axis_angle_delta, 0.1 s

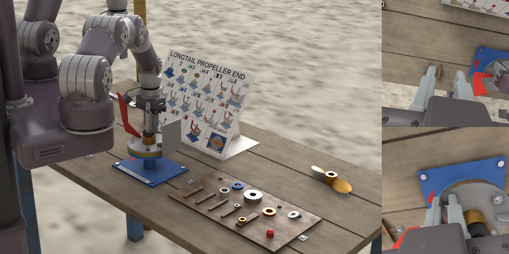R 410 202 105, 0 0 -100, 27 -96 -1, 12. L 401 414 307, 0 0 -100, 26 -96 0, 30. Base. Camera -368 -1420 945, 45 79 -42, 87 -50 0

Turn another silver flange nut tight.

right position: 0.0 -0.1 0.0; rotation: -0.01 0.01 -1.00 4.5; gripper: 2.2
left position: 0.0 0.0 0.0
base: 0.0 0.0 0.0
